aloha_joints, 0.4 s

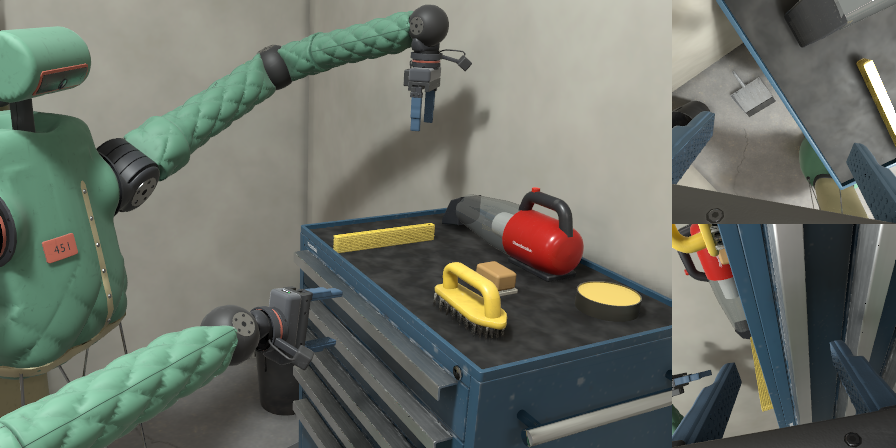R joints 75 53 -83 130 -143 16 -49, 665 7 94, 42 89 -18, -4 -18 -98, 75. L joints 151 66 -131 97 113 -103 25, 671 554 339, 0 0 -100, 0 -100 0, 110. Torso joints 522. Camera 1030 -964 606, -33 89 -32, 93 35 2
[2.635, 1.155, -2.290, 1.692, 1.975, -1.805, 0.437, 1.00, 1.308, 0.930, -1.456, 2.263, -2.501, 0.282, -0.852, 0.68, 0.522]

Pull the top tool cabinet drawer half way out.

[2.635, 1.153, -2.289, 1.690, 1.976, -1.806, 0.437, 1.00, 0.978, 0.864, -1.203, 2.228, -2.742, 0.242, -0.784, 0.63, 0.520]
